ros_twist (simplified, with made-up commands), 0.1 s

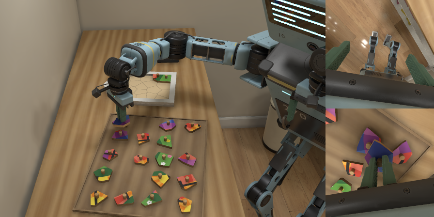R 561 -495 78, 1 0 -100, -9 -100 0, 11. L 350 107 289, 0 0 -100, 0 -100 0, 110. Base. Camera 1142 413 915, -52 -61 -60, -75 66 -1

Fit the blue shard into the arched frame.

right_twist: {linear: {x: -0.112, y: -0.201, z: 0.001}, angular: {x: 0.01, y: 0.00, z: 0.40}}
right_gripper: {position: 0.007}
left_twist: {linear: {x: 0.000, y: 0.000, z: 0.000}, angular: {x: 0.00, y: 0.00, z: 0.00}}
left_gripper: {position: 0.110}
cmd_vel: {linear: {x: 0.000, y: 0.000}, angular: {z: 0.00}}
